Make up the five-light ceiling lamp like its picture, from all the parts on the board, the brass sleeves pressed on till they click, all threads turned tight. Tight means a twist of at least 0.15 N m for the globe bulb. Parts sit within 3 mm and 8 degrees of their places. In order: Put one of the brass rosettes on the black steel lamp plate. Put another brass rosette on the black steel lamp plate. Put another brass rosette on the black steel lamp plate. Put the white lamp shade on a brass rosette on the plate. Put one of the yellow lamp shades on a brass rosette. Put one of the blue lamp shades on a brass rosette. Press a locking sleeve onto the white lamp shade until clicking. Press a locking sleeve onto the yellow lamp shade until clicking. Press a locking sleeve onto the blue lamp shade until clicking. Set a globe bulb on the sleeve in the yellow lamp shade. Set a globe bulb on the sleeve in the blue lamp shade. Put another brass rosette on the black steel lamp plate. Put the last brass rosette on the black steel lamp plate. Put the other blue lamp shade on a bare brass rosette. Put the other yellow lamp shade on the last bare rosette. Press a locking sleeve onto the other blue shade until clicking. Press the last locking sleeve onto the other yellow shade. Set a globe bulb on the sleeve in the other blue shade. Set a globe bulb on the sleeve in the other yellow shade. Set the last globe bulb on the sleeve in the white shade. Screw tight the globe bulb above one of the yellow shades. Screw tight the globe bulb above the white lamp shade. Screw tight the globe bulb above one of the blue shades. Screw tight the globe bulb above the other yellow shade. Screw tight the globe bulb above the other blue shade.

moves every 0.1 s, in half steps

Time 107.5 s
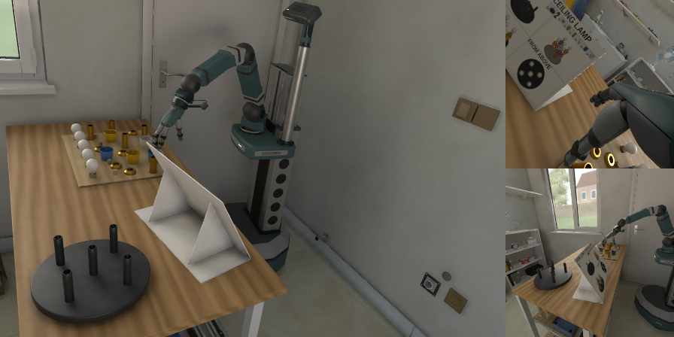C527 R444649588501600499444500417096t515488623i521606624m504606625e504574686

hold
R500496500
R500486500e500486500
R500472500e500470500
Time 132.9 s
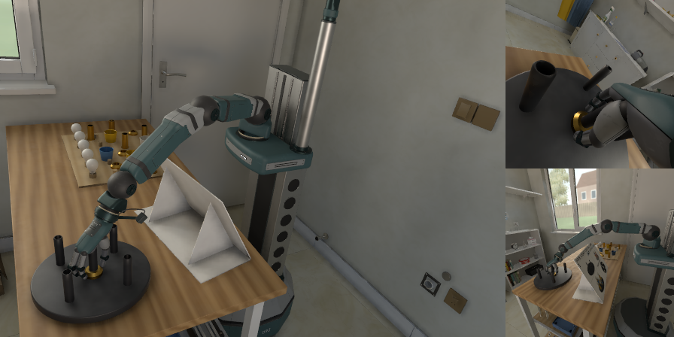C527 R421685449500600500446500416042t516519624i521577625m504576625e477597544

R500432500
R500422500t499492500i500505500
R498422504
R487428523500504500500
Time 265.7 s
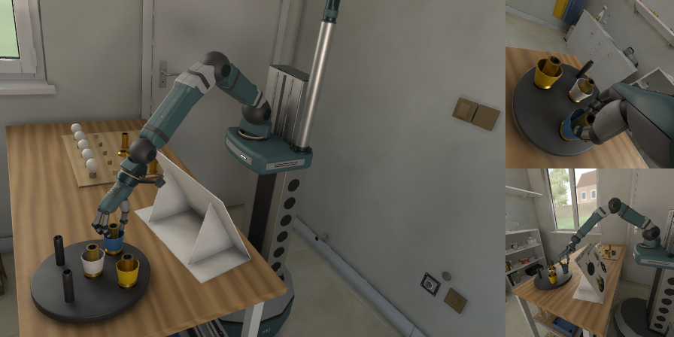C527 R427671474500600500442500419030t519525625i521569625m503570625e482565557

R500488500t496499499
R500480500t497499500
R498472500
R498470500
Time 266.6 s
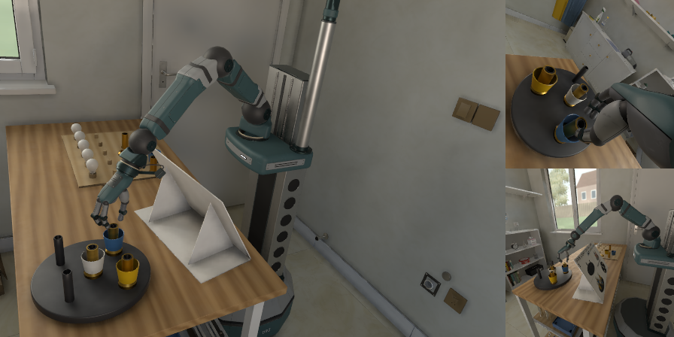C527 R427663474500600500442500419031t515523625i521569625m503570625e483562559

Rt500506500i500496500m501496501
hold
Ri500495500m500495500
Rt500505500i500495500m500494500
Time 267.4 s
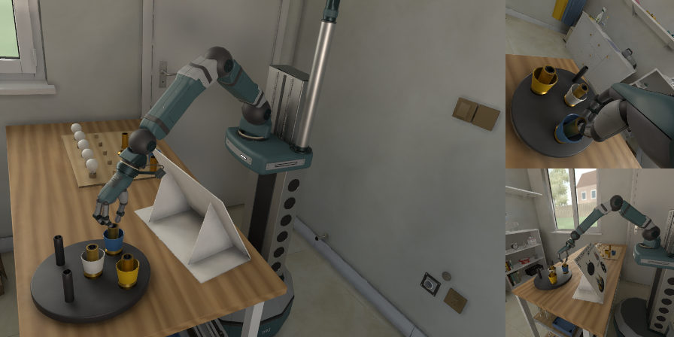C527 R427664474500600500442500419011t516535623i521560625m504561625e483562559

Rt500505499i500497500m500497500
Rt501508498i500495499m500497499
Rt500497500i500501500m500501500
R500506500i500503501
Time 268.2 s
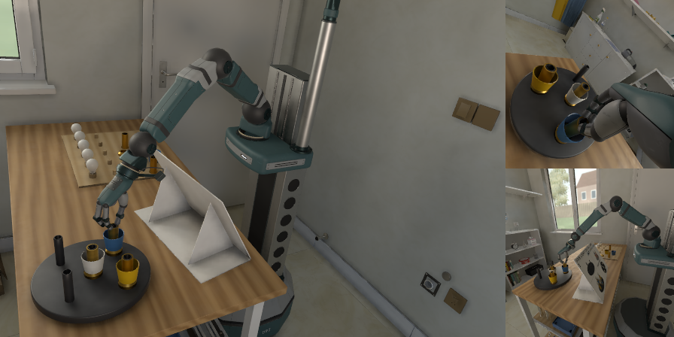C527 R427665474499600499442499419012t515533624i521561625m504559624e483563558

R502532502m500502502
R502520502m500503502
R502502502m500503503
R500492502m500503503
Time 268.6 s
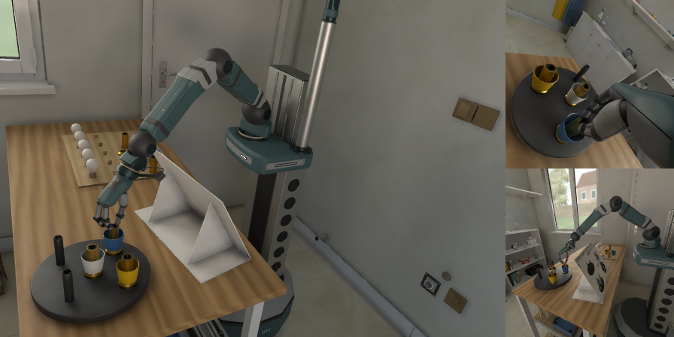C527 R427665474500600500442500419013t515533624i521561625m504560625e483563559

R500486502
R500486500
Rm500500499
Rm500499499
Rm500499499
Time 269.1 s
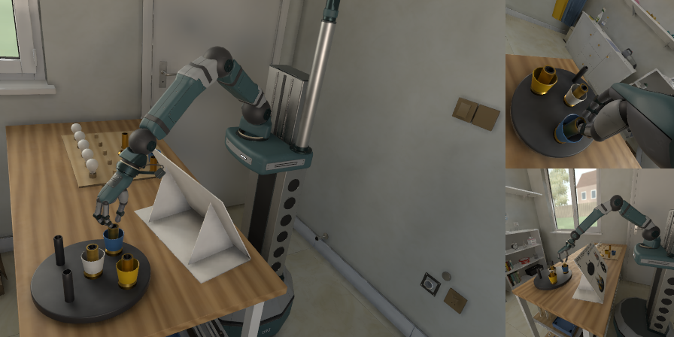C527 R427663474500600500442500419014t515532624i521561625m504562626e483562559

Rt500495500i500506500m500505500
Rt500489500i500512500m500511500
hold
hold
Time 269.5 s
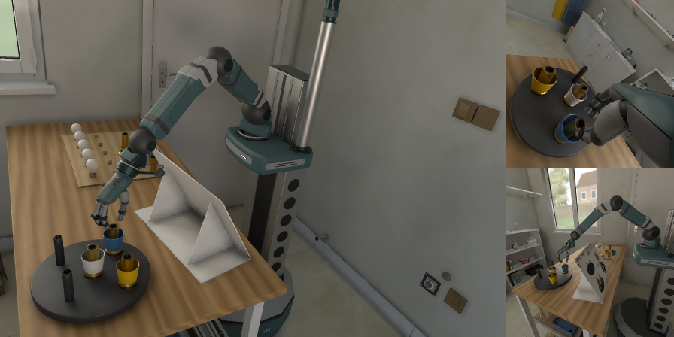C527 R427663474500600500442500419034t515523625i521571626m504571626e483562559

Ri500502500
hold
R500502500
R500512500
R500524500
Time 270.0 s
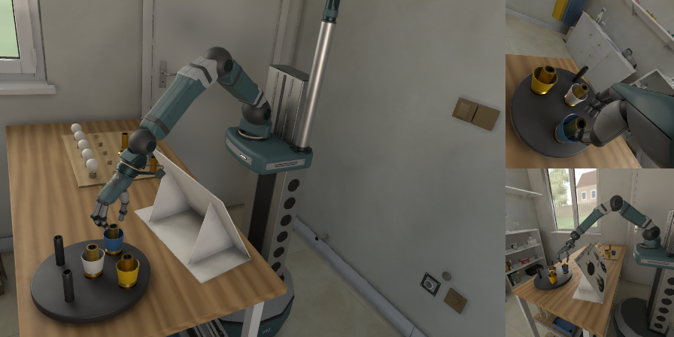C527 R427664474500600500442500419036t515522624i521572626m504572626e483562559

R500528500
R500526500
R500518502
hold
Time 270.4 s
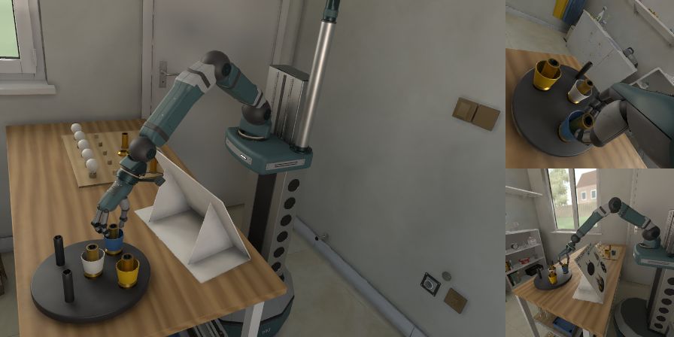C527 R427670474500600500442500419036t515521624i521572626m504572626e482565557

hold
R500498500
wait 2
Rt500506500i500494500m500494500
hold
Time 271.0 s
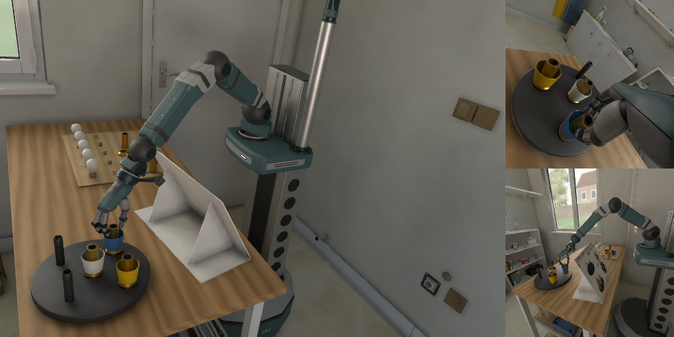C527 R427670474500600500442500419031t515524625i521570626m504570626e482565557

Ri500494500m500494500
Rt500505500i500494500m500494500
Rt500499500i500494500m500494500
Rt500499500i500499500m500494500
Rt500505499i500496499m500498499
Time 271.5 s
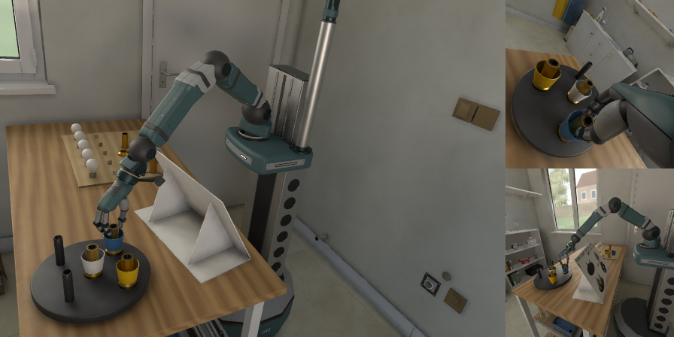C527 R427670474500600500442500419024t515525625i521565626m504563627e482565557

Rt501512497i499494498m500498498
Rt501516496i499491497m500497497
Rt501513497
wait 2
R500496500
R500490500
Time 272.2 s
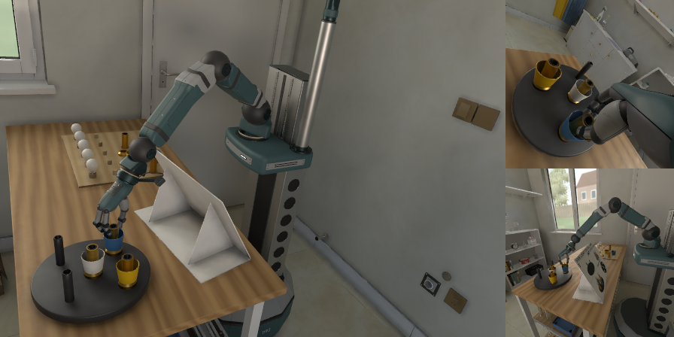C527 R427670474500600500442500419022t515528624i521564626m504564625e482565557

R498488500t502513497m500496499
Rt502514496i500491497
hold
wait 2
Rt501507498i499496499m500498499
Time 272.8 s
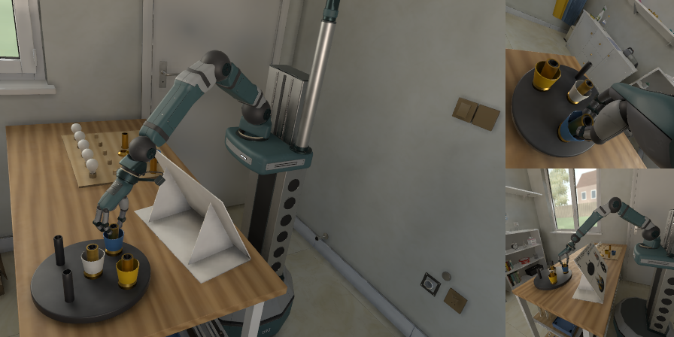C527 R427669474500600500442500419021t515527625i522564625m504563625e482564558

R500492502t500501500i500501500m500501500
R500492502t500498500i500502500m500502500
Rt500496500i500504500m500505500
Rt500491500i500510500m500511500
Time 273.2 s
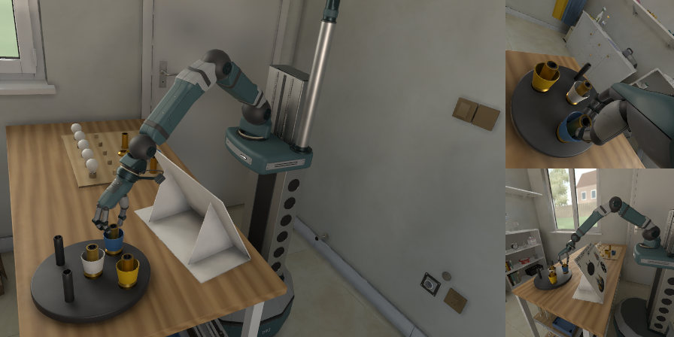C527 R427668474500600500442499419028t515524625i522567625m504567625e482564558

Rt500483500i500518500m500518500
Rt500487500i500515500
Rt500493500i499508500
hold
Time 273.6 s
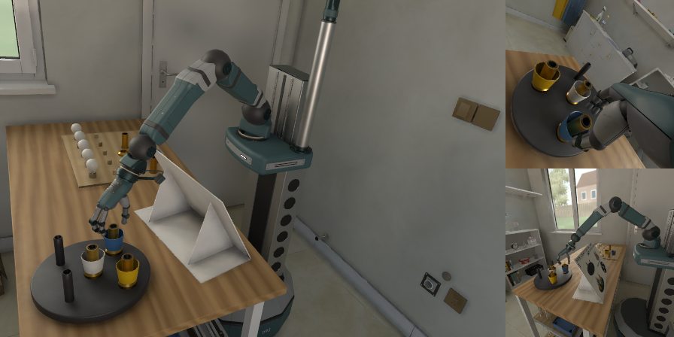C527 R427668474500600500442500419058t515510625i521583626m504583625e482564558

hold
hold
R500500500
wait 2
R500492500
R500480500
R493470510500502500500
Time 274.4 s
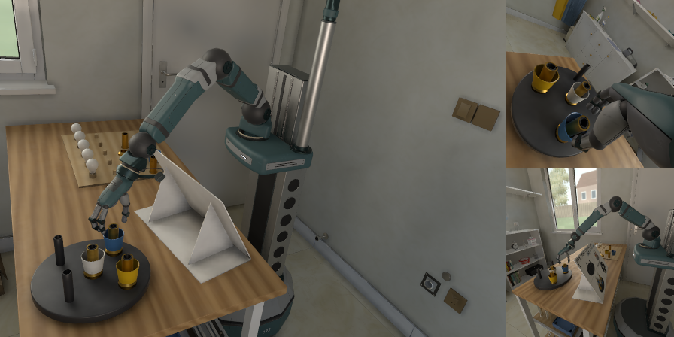C527 R427665474500600500442500419058t515510625i521583626m504583625e483563558

R483462527500506500500
R467468552500510500500
R454486576498514502500
R445502593498518502500
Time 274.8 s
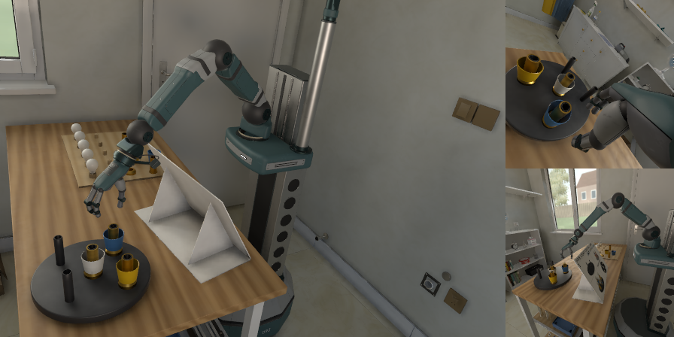C527 R419661487499600499435498424058t515510625i521583626m504583625e482557565

R439508603498520502500
R436510609498520504500
R436510615498522504500
R434508619498524502500
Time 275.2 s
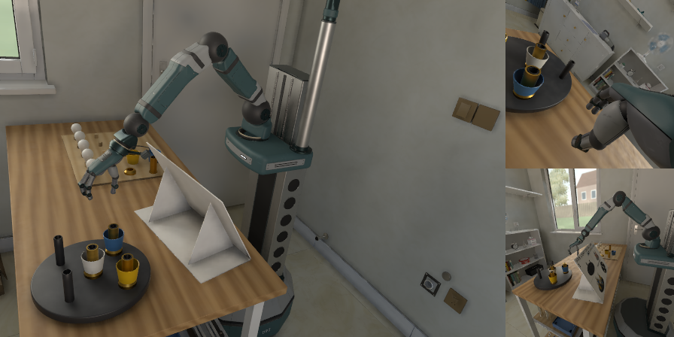C527 R406663509497600497424495436058t515510625i521583626m504583625e478553574

R434508619498524502500
R434508619498524504500
R436508619498524504500
R438506619500524504500
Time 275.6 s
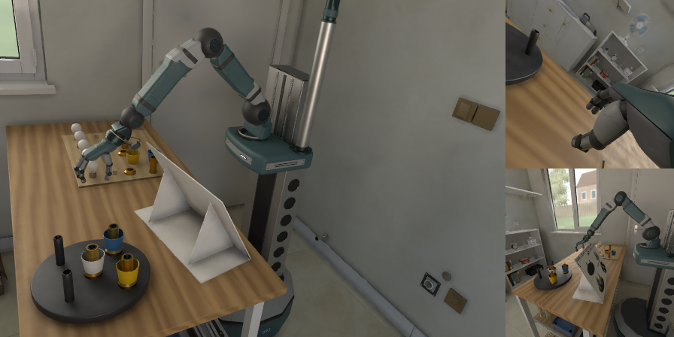C527 R392664534494600496413492451058t515510625i521583626m504583625e473552583

R438506621500524504500
R438506621500524504500
R438504621500524504500
R438502621500524506500
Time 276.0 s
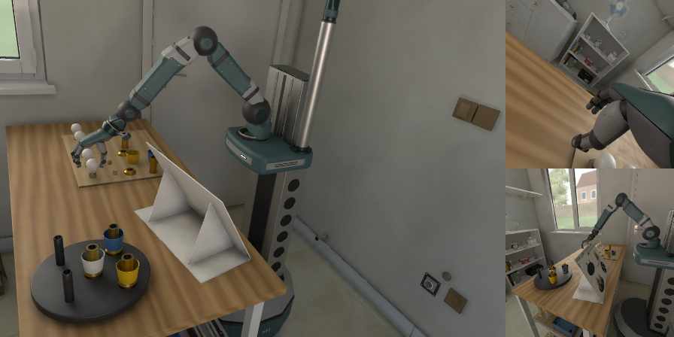C527 R379665558490599496406489467058t515510625i521583626m504583625e468552593

R440502621500524506500
R440502621500524504500
R440500621500522504500
R440500621500522504500
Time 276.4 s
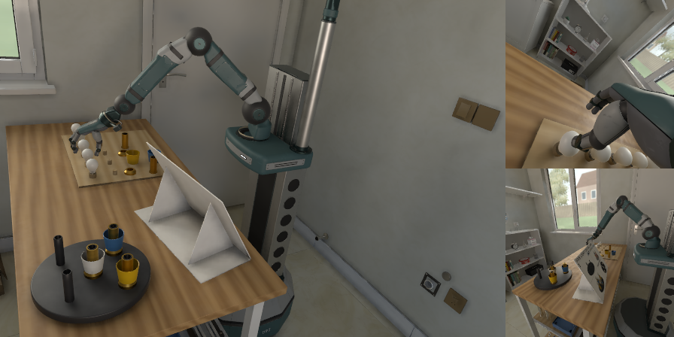C527 R365665583487599497402486484058t515510625i521583626m504583625e462555602

R440500623500522506500
R442500623500522506500
R442498621502520506500
R444496621502520506500
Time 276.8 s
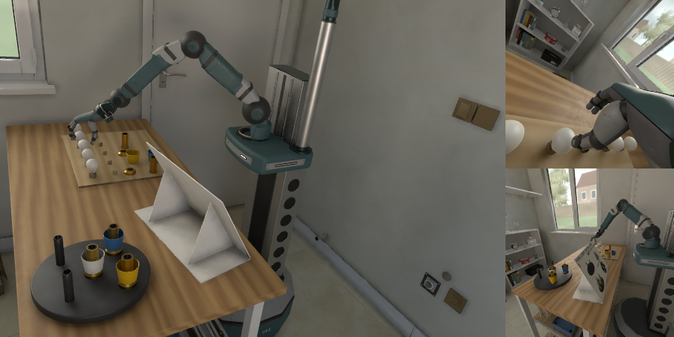C527 R352665608483599500401483499058t515510625i521583626m504583625e457560612

R444496619502520504500
R446496615502518504500
R448498609502516506500
R453498600502514506500
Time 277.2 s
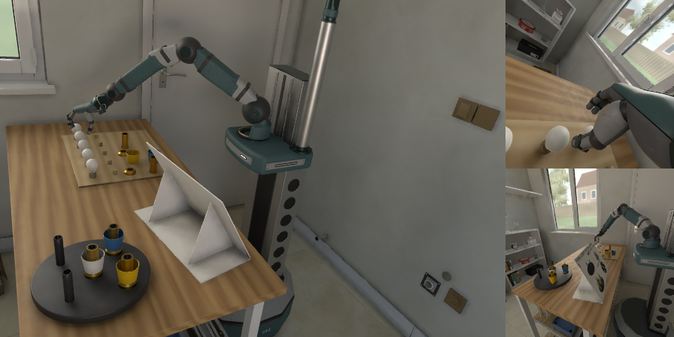C527 R341665632480598502403480512058t515510625i521583626m504583625e452567621

R457500590500512504500
R468504570500510502500
R480508547
R491508526502502502500
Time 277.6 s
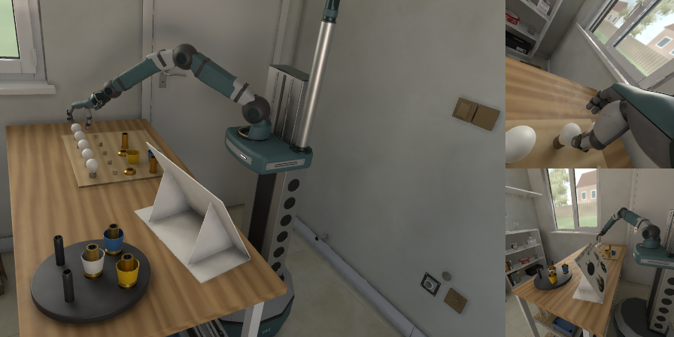C527 R334666644480598504404479518058t515510625i521583626m504583625e448575627

R497504512500502502500
hold
R500500500500500500500
hold
R500506500
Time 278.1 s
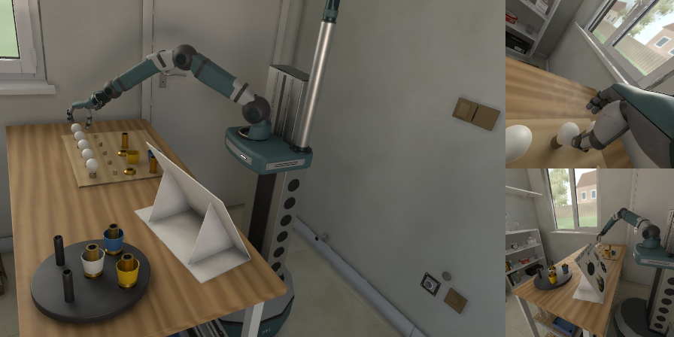C527 R334666645479598504404479518058t515510625i521583626m504583625e448575628

R500518500502498498500
R498538498
R498554498
R500556500
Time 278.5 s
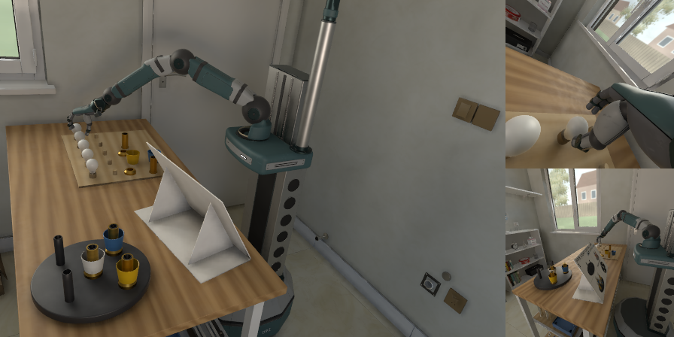C527 R334675645480598504404480517058t515510625i521583626m504583625e446580628

R500542500
R500524500
R500510500
hold
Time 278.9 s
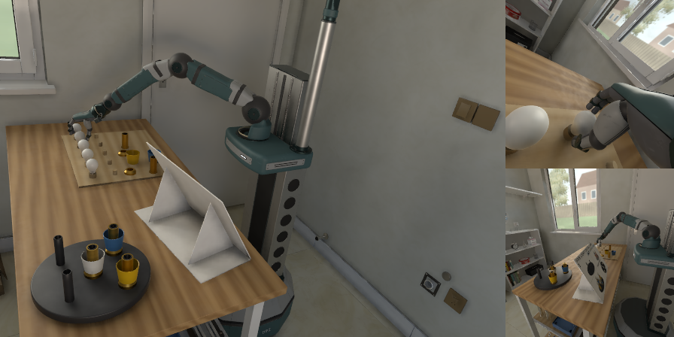C527 R334680645480598504404479517058t515510625i521583626m504583625e444584629

hold
Rt500505500i500495500m501495500
hold
Rm500495500
Rt500504500i500495500m500495500
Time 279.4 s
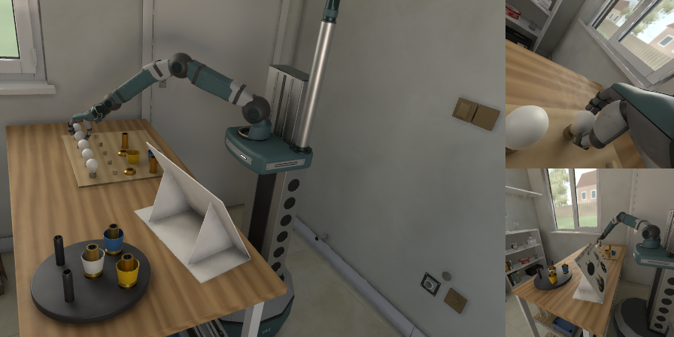C527 R334680645480598504404479517049t515515625i521578626m504578626e444584629

Ri500494500m500495500
Rt500504500m500495500
Rt500505500i500494500m500495500
Ri500494500m500495500
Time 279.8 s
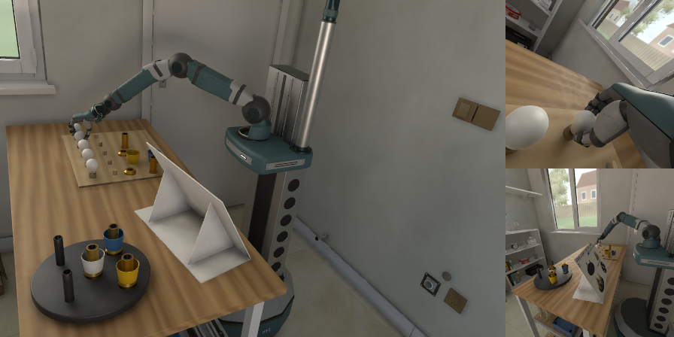C527 R334680645480598504404479517039t515518625i521572626m504572626e444584629

Rt500500499i500499500m500494500
Rt500504499i500497499m500499499
Rt501510498i500495498m500499499
Rt501515497i500492498m500498498
R500498498t501512498i500493499m500497499
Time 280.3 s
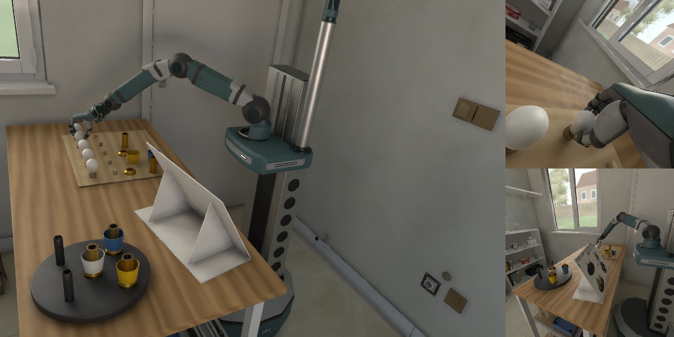C527 R334680645480598504404479517037t515519624i521571625m504571625e444584629

R500488500
R500472498i500492499
R501450484500498500500
R504438462500496500500
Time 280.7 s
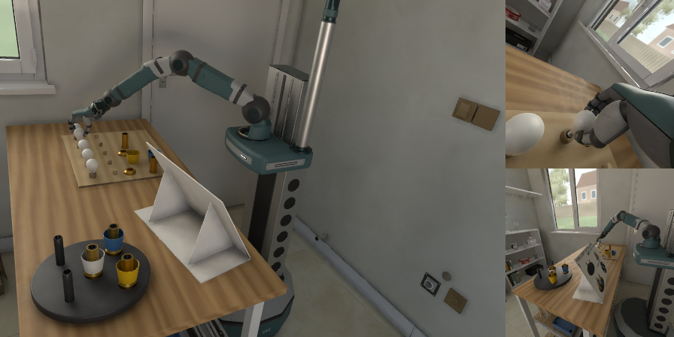C527 R334674644480598504404479517037t515520624i522571626m504571625e446580628

R509438436500492500500t501511498m500496499
R514448415500488500500t501512498i499491498
R521456397500484500500
R530462387500482498500t501513498i499490498
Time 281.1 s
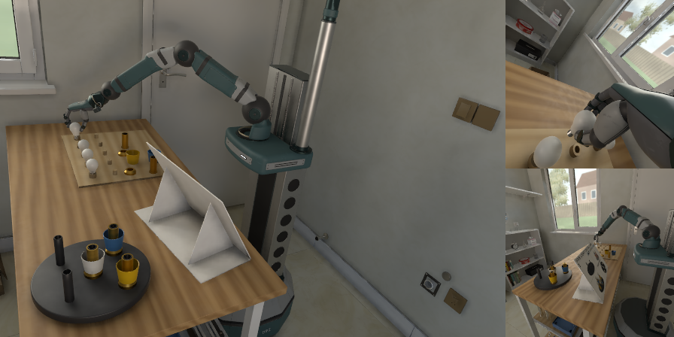C527 R337662627479598502403479508036t515520624i521571626m504571625e450569621

R538466382500482498500t501514498m500496499
R544472380500482498500
R548478380498482500500
R552480381498482500500
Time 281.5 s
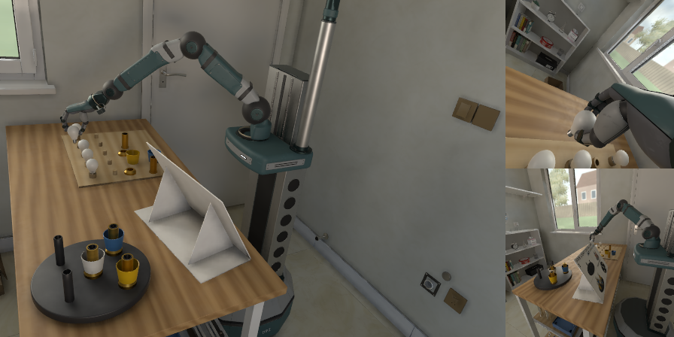C527 R347656603479598500402479495036t515520624i521571626m504571625e457559611

R556482381500480498500
R560486381500478498500
R564488381500478498500
R564488381498478500500
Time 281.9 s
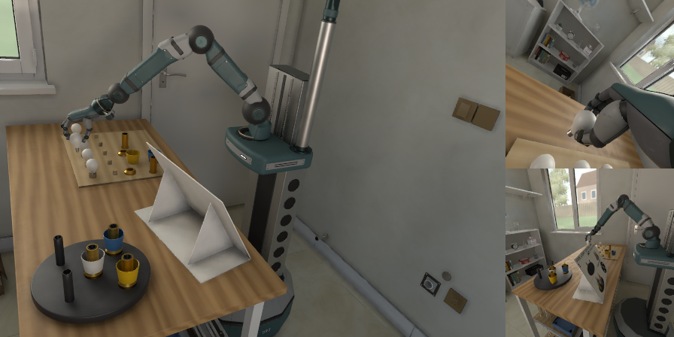C527 R360653578480598497404479480036t515520624i521571626m504571625e465552603

R566490383498478500500
R568494385500478498500
R570494385500478498500
R572494386498478500500
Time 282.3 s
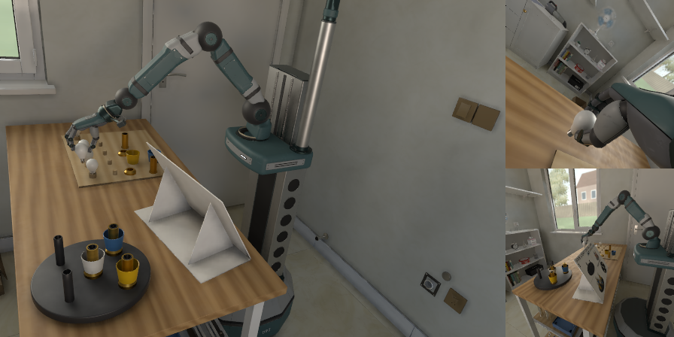C527 R374651555481598494409480465036t515520624i521571626m504571625e472548595

R574494386498478500500
R574494388500476498500
R574494388500476498500
R576496388500476500500
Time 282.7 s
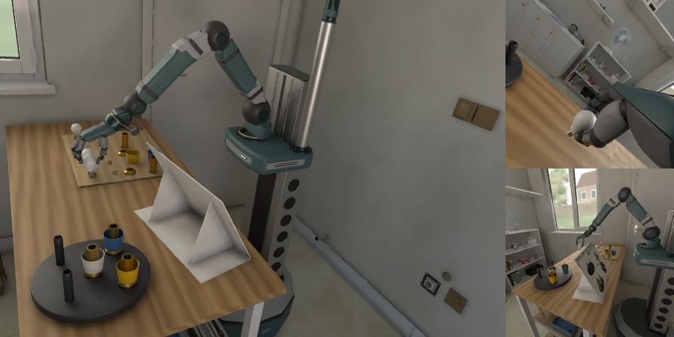C527 R390650532482598490416480450036t515520624i521571626m504571625e478546588

R576496388498476500500
R576496388498476500500
R576496388500476498500
R578494390500476498500
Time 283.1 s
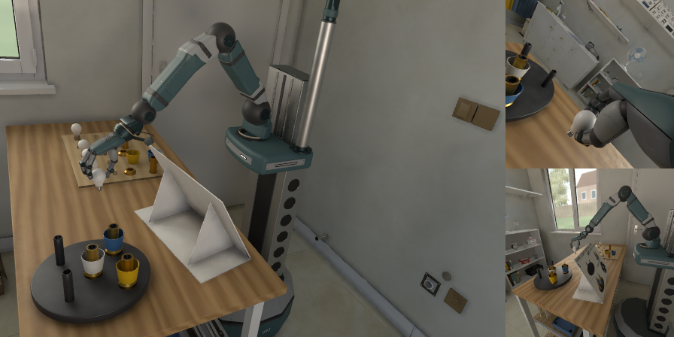C527 R406649509484598487426480436036t515520624i521571626m504571625e483546580

R578494390498476500500
R576494388498478500500
R576494388498478498500
R576492390500478500500
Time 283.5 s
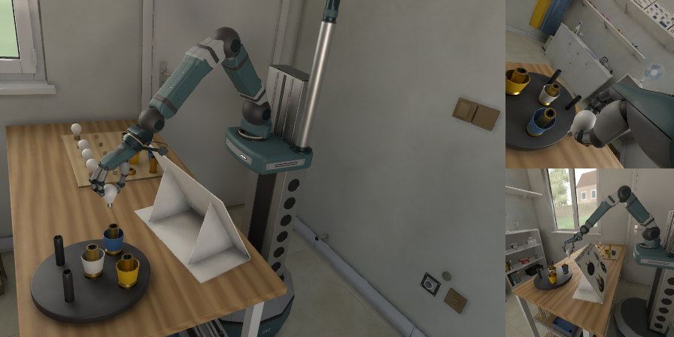C527 R422648486487598485438480424036t515520624i521571626m504571625e488548572

R574492392500478500500
R570490391498480500500
R565490395498482500500
R559490401498484500500
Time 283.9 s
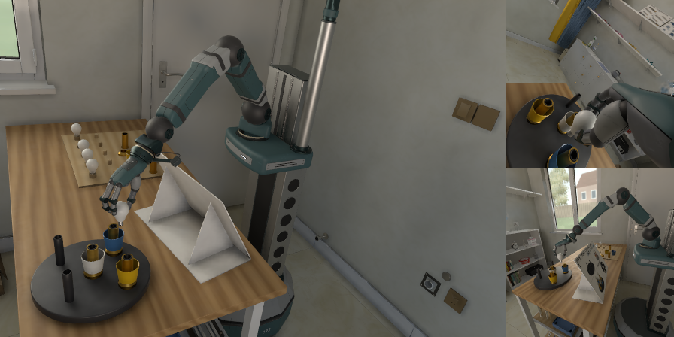C527 R436646463489598483450480416036t515520624i521571626m504571625e492553562

R551490408498486500500
R542492420498488500500
R529498443
R518504465498496500500
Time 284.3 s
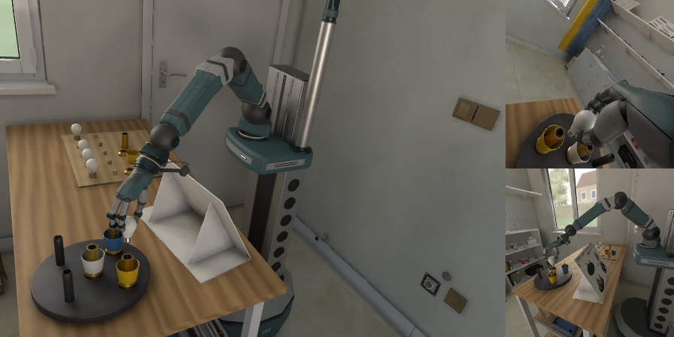C527 R445645447491598482457480412036t515520624i521571626m504571625e494560554

R509504484500498500500
hold
hold
hold
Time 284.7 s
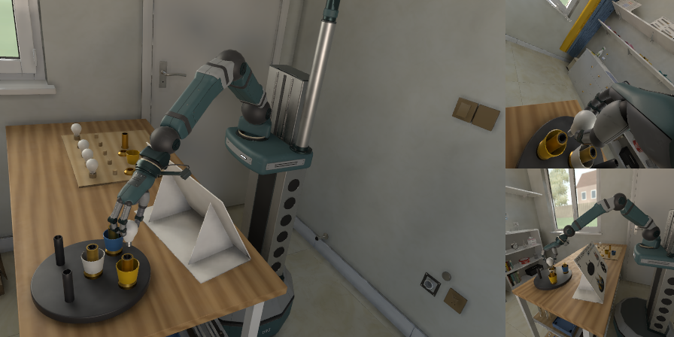C527 R446645445491598482458480412036t515520624i521571626m504571625e494561553

R498510498498500500500
R496520496
R496530496
R498534496
